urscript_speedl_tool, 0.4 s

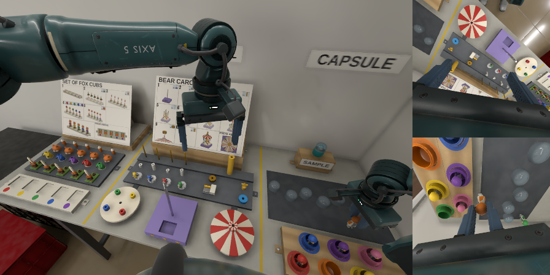R 444 504 229, 25 97 1, -4 0 100, 22. L 10 268 303, 0 100 0, -98 0 -17, 110. Base. Head -10 40. Camera 628, 0 64 77, 100 0 0

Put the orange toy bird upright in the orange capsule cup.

speedl(in_tool([0.143, -0.160, -0.043, -0.02, -0.01, -0.02]), a=5) # right
rq_move(216) # right
speedl(in_tool([0.000, 0.000, 0.000, 0.00, 0.00, 0.00]), a=5) # left
rq_move(0) # left
set_base([0.000, 0.000, 0.000])
set_head([0.00, 0.00])
